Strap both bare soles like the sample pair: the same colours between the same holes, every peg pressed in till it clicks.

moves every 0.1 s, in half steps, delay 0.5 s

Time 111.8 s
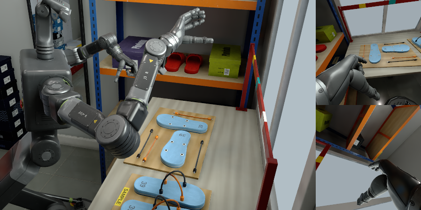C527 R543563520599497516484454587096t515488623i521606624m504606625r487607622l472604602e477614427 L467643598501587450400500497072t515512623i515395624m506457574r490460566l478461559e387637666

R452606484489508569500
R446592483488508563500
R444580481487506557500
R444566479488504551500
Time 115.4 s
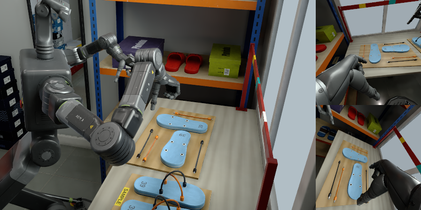C527 R508626508500600500561500579072t515488623i516604624m506545579r490540575l479538577e474617424 L467643597501587450400500497072t515512623i515395624m506457574r490460566l478461559e387637666

Rl500501499
hold
hold
hold
hold
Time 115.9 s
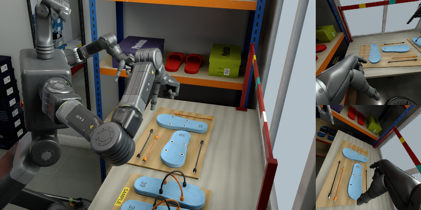C527 R508626508500600500561500579072t515488623i515606624m506543575r490541566l479539560e474617424 L467643598501587450400500497072t515512623i515395624m506457574r490460566l478461559e387637666

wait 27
R501502510500500502500t500501500i500499500
R505506521502498502500t500506502i500494502
R510512535503496504500t500511501i500489501
R514516546503496506500t500514500i500485498
R517522557505494507500t500511497i500489495
R518524565507494507500t500509493i500490488
R519526571507492509500t500511486i501488485
R521526573507492509500t500510485i501489488
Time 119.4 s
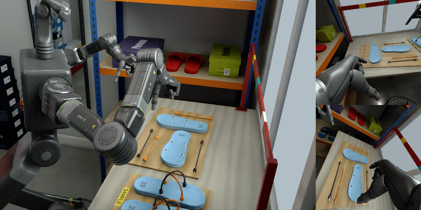C527 R509627511499600501561500579066t515491624i515602625m506543575r490541566l479539560e476618426 L467643597501587450400500497072t515512623i515395624m506457574r490460566l478461559e387637666

R523528575507492509500t501511490i501490495
R523528575507492509500t501511495
R521528575507492509500t501510499i500495500
R521528573507492509500t501508500i501495500
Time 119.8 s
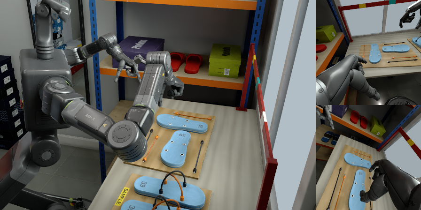C527 R513632523493600505557500582040t516508619i515583616m506543575r490541566l479539560e483621434 L467643598501587450400500497072t515512623i515395624m506457574r490460566l478461559e387637666

R521528573507492509500t499496500i500498499m500500499
R521526575507494509500t500497499i501496499m500500497r500500498l500500498
R521528575507494509500t500500499i500498500m499500500r500499500l501500500
R523526573507492509500t501503500m500500501r500500501l500500501
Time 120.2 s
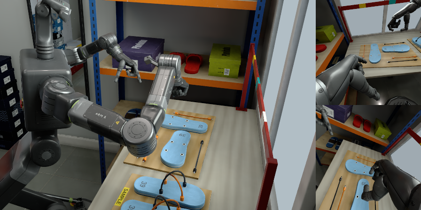C527 R517638539485599509552500585020t517522607i517571608m506543575r490541566l479539560e490625446 L467643598501587450400500497072t515512623i515395624m506457574r490460566l478461559e387637666

R523528573505492511500t501504500r500500501l500500501
R521528573505492511500t500501500i500498500
R521528573505492509500t500503499i501496499m500500498r500500498l500500498
R521526571507492509500t500499500i500499500m499500500r499500500l501500500
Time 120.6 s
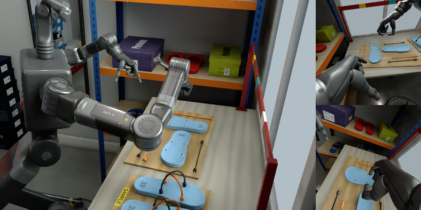C527 R522644555478597512547500588017t517523606i518566607m506543573r490540565l479539559e496630460 L467643598501587450400500497072t515512623i515395624m506457574r490460566l478461559e387637666

R519532569507492509500t500501500i500502500m500500501r500500501
R518540563505494511500m500500501r500500501l500500501
R516548552505494511500i500501500
R513554544505492509500
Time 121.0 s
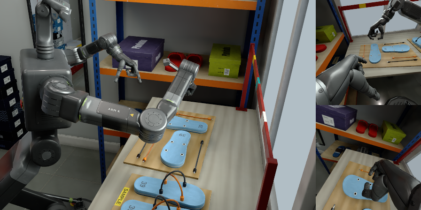C527 R526650571469594513542501591012t517527606i518565608m506543574r490540566l479539560e499633475 L467643598501587450400500497072t515512623i515395624m506457574r490460566l478461559e387637666

R512560536505492509500
R510562530505494509500
R507558523503494508500
R506552517503496506500
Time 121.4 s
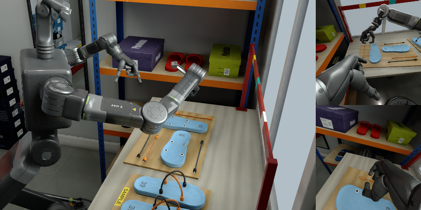C527 R530658585461591515537501593011t517528606i518566608m506543574r490540566l479539560e498634492 L467643598501587450400500497072t515512623i515395624m506457574r490460566l478461559e387637666

R505538511503496504500
R501528506501498504500
R500512502
hold
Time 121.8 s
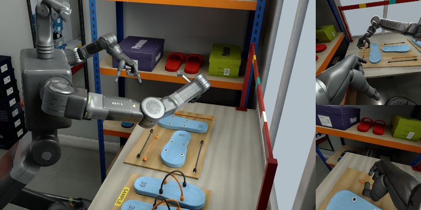C527 R532671593454587515531500595011t517528606i518566608m506543574r490540566l478539560e496637505 L467643598501587450400500497072t515512623i515395624m506457574r490460566l478461559e387637666

hold
hold
hold
hold
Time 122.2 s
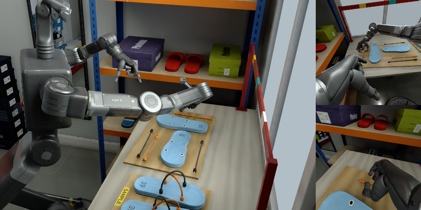C527 R533679595450585515529500596011t517528606i518565608m506543574r490540566l478539560e492635516 L467643598501587450400500497072t515512623i515395624m506457574r490460566l478461559e387637666

R499498496
R497498494
hold
hold
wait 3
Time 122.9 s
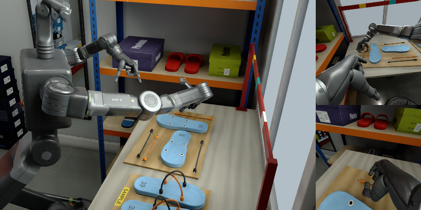C527 R533679595450585515529500596011t517528606i518565608m506543574r490540566l478539560e492635517 L467643598501587450400500497072t515512623i515395624m506457574r490460566l478461559e387637666

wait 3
R494504501
R486514502
R477526505
R475532507
R479532505
R486528502
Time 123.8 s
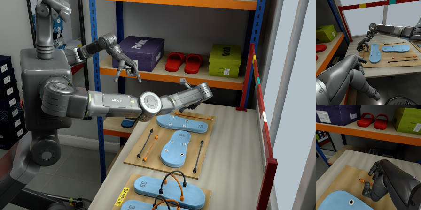C527 R533679595450585515529500596011t517528606i518565608m506543574r490540566l478539560e492636516 L467643598501587450400500497072t515512623i515395624m506457574r490460566l478461559e387637666

R494520499
R496512499
R498504498
hold
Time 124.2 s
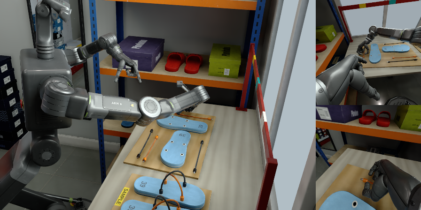C527 R530684597450585515529500596011t517528606i518565608m506543574r490540566l478539560e492641514 L467643598501587450400500497072t515512623i515395624m506457574r490460566l478461559e387637666

Rt500500501
hold
Ri499500501
hold
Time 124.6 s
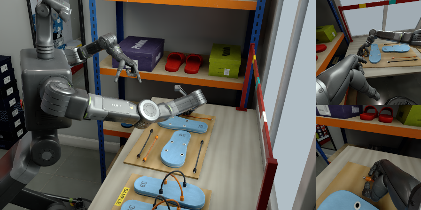C527 R528688597450585515529500596011t517528606i518565607m506543574r490540566l478539560e491643514 L467643598501587450400500497072t515512623i515395624m506457574r490460566l478461559e387637666

R498502498
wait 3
Ri499501500
hold
hold
R499500496
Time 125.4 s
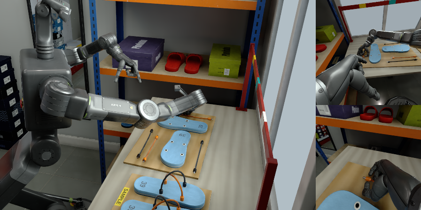C527 R528688597450585515529500596011t518528606i517565608m506543574r490540566l478539560e490643514 L467643598501587450400500497072t515512623i515395624m506457574r490460566l478461559e387637666

R499496496t499501501
R499494496t500505500i501496500
hold
Ri500495500
Rt500502500i500495500
Ri501495500
Rt500502500i501495500
Rt500498499i500499499
Rt500501498i500498498m500500499r500500499l500500499
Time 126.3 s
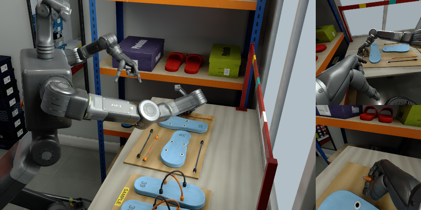C527 R528688597450585515529500596006t518532607i518563608m506543574r490540566l478539560e491643514 L467643598501587450400500497072t515512623i515395624m506457574r490460566l478461559e387637666

Rt501504497i501496497m500500497r500500497l501500497
Rt501506498m500500497
Ri501495498m500500497r500500497l501501497
Rt500505498m500500497r500500497
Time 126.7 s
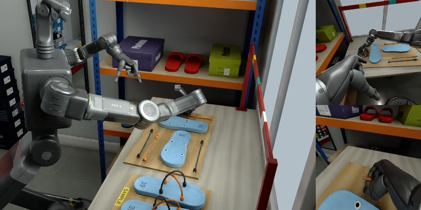C527 R528688597450585515529500596002t518534607i519558608m506543574r490540566l478539560e491643514 L467643598501587450400500497072t515512623i515395624m506457574r490460566l478461559e387637666

Rt500506498i500494498m500500497r500500497l500500498
Rm500500497r500500497l500500498
Rm500500497l500500498
Ri501494497m500500497r500501497l500501498
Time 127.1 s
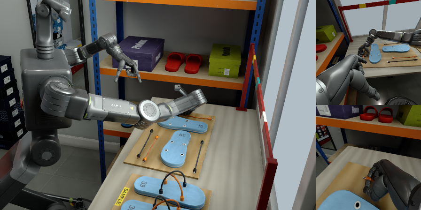C527 R528688597450585515529500596001t518534605i519557607m506543572r490540564l479539557e491643514 L467643598501587450400500497072t515512623i515395624m506457574r490460566l478461559e387637666

hold
Rt501506497m500501498l500501498
Rm500501498r500501499
hold
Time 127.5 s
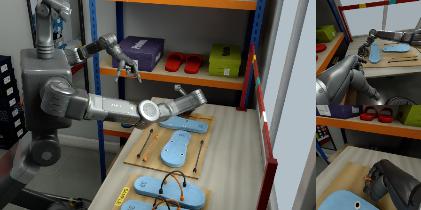C527 R528688597450585515529500596001t518534606i518557608m506543568r490540560l479540555e491643514 L467643598501587450400500497072t515512623i515395624m506457574r490460566l478461559e387637666

hold
Rm500501499r499501499l500501499
hold
hold
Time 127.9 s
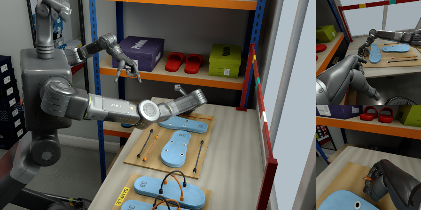C527 R528688597450585515529500596001t518535606i518557608m506544564r490541557l478541552e491643514 L467643598501587450400500497072t515512623i515395624m506457574r490460566l478461559e387637666

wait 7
R499492496t501507497i502492496r500501500e504492497
R499486496500500498500t501509496i502491495e507492491
R501476494499500492500
R499470492498502488500t501510495i501490494
R500462486495504479500t501507497i501493496
R500462482493504473500t500504498i501495497
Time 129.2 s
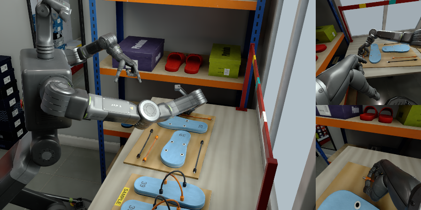C527 R528688597450585515529500596001t518535606i518557608m506545562r490542556l478542551e491643514 L467643598501587450400500497072t515512623i515395624m506457574r490460566l478461559e387637666

R501462480490504468500m500500501
R501464478488506466500t500505498i501494497
R501464478490506465500t500506498
R501466478490506465500t501507497i502493496
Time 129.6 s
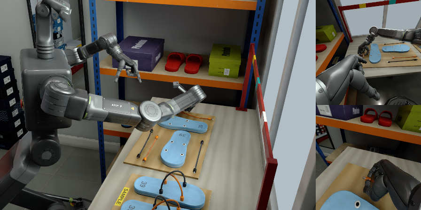C527 R528683596456589514530500595001t518535606i518557608m506545562r490543556l478542551e493643509 L467643598501587450400500497072t515512623i515395624m506457574r490460566l478461559e387637666

R501472474488506464500t501508496i502492495m500500499
R502478470486506464500t501509496i501491495
R502486466486506464500t501510495i501490494
R505492464486506466500e506482470
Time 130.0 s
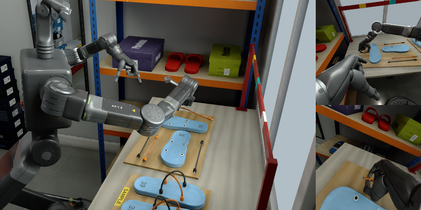C527 R530676592478597508533499594002t518534606i518557608m506545563r490543556l478542551e496641499 L467643598501587450400500497072t515512623i515395624m506457574r490460566l478461559e387637666

R505496460484508466500
R505496460484508466500
R503498462484506466500
R505496460484506466500
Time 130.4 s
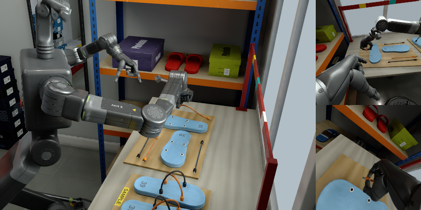C527 R531672587504600500537498593001t518535606i518557608m506545562r490543556l478542551e498637491 L467643598501587450400500497072t515512623i515395624m506457574r490460566l478461559e387637666

R503498462484506466500
R505498460484508466500
R505498462484508466500
R505498462482508465500
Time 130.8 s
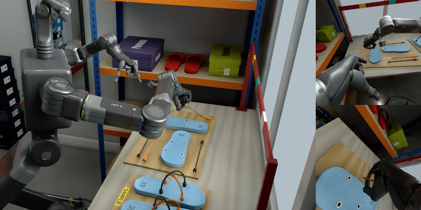C527 R533671578528595489541498591001t518535606i518557608m506545562r490543556l478542551e499634485 L467643598501587450400500497072t515512623i515395624m506457574r490460566l478461559e387637666

R503502464482506467500
R503504464482506467500
R502510470484506470500t501507497i502493496e500502502
R501516476485506474500t500504498i501495497
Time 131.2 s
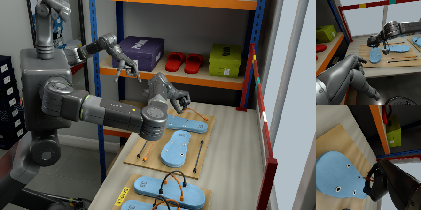C527 R535670570550584477545497589001t518535606i518557608m506545562r490543556l478542551e499634481 L467643598501587450400500497072t515512623i515395624m506457574r490460566l478461559e387637666

R500520484490504481500m500500501
R499522490494504487500l501499501
R499518494
R500512498
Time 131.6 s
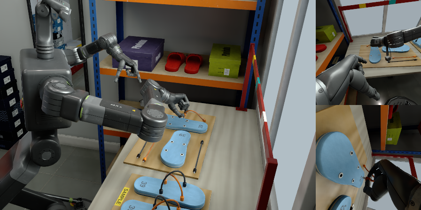C527 R537671563566566465549497587001t518535606i518557608m506545562r490543556l478542551e499634480 L467643598501587450400500497072t515512623i515395624m506457574r490460566l478461559e387637666

R500504498
Rt501505498i501494497
hold
Rl500501500
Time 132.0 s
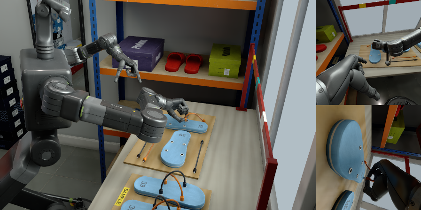C527 R538675560573555459551496586002t518534606i518557608m506545563r490543556l478542551e498636481 L467643598501587450400500497072t515512623i515395624m506457574r490460566l478461559e387637666

hold
Rt500506498
Rm500500499
Ri502493496
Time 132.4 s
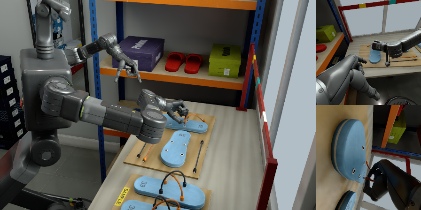C527 R538676560573555459551497586002t518534606i518557608m506545563r490543556l478541551e498637481 L467643598501587450400500497072t515512623i515395624m506457574r490460566l478461559e387637666

Rt501506497
Ri501493496
hold
hold
hold
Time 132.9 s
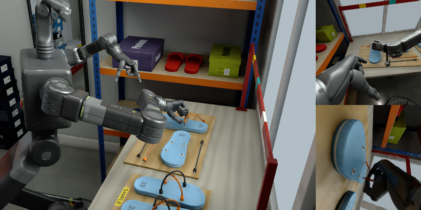C527 R538676560573555459551497586001t518534607i518557608m506545563r490543556l478542551e498637481 L467643598501587450400500497072t515512623i515395624m506457574r490460566l478461559e387637666

hold
hold
hold
hold
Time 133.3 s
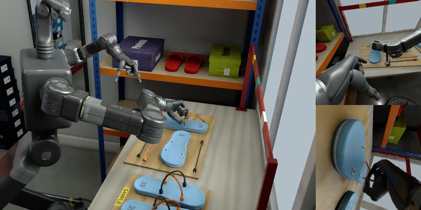C527 R538676560573555459551497586001t518534607i518557608m506545562r490543556l478542551e498637481 L467643598501587450400500497072t515512623i515395624m506457574r490460566l478461559e387637666

hold
hold
hold
hold
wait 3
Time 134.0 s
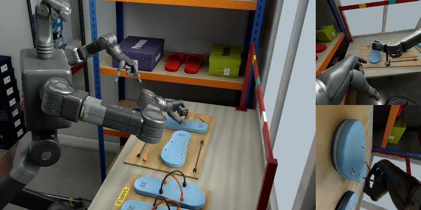C527 R538676560573555459551497586001t518534607i518557608m506545562r490543556l478542551e498637481 L467643598501587450400500497072t515512623i515395624m506457574r490460566l478461559e387637666

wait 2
R498500498500500498500
R498504500497500496500
R496508501491500491500
R496508501
R498508500
R498508498
R498508498
hold
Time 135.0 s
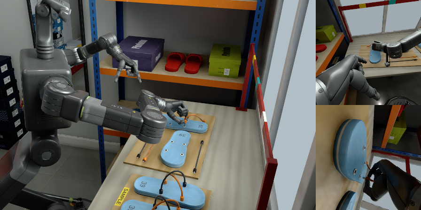C527 R538677560574552458551497586001t518534607i518557608m506545562r490543556l478542551e498638481 L467643598501587450400500497072t515512623i515395624m506457574r490460566l478461559e387637666

Rt501505498i501494496r500500499
Rt501506498
Rt501507497i502493495
Rt501508497i502492495
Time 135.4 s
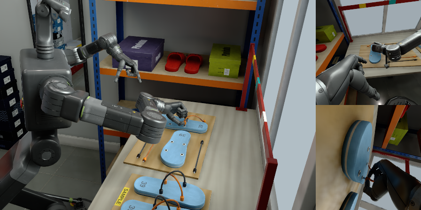C527 R537678560575550457551498586002t518534607i518556608m506545562r490543556l478542551e498639483 L467643598501587450400500497072t515512623i515395624m506457574r490460566l478461559e387637666

Rt501509496i502491495
Rt501510496i501490494
hold
Rt502509496i502491495
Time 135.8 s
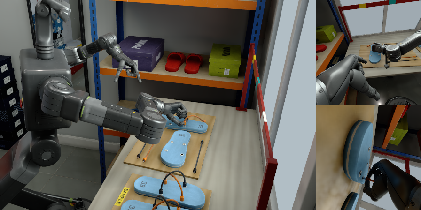C527 R537679560575550457551498586002t518534607i518556608m506545562r490543556l478542551e497639483 L467643598501587450400500497072t515512623i515395624m506457574r490460566l478461559e387637666

Rt501506497i501494496l500500499
Rt501504498i501495497
Rm500500501
Rr500500501l501499501
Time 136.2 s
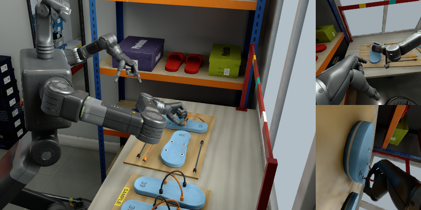C527 R537679560575550457551498586002t517534607i518556608m506545562r490543556l478542551e497639483 L467643598501587450400500497072t515512623i515395624m506457574r490460566l478461559e387637666

hold
hold
hold
hold
hold
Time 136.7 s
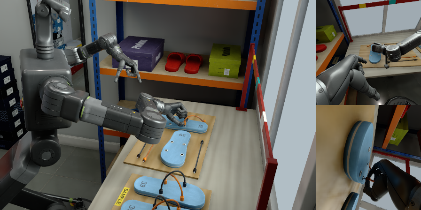C527 R537679560575550457551498586002t518534607i519556608m506545563r490543555l478542550e497639483 L467643598501587450400500497072t515512623i515395624m506457574r490460566l478461559e387637666

hold
Rt501506498i501494497r500500499
R501500496502500500500t502508497i502492495
R501502496504500501500t502511495i502490494
R499504496504500501500t502512495i502489493
R498504498504500501500t502514494i502487492
R500506498t502515492i503486490
R501504496502500498500t503517491i503484489
R499504496t503518490i502482488
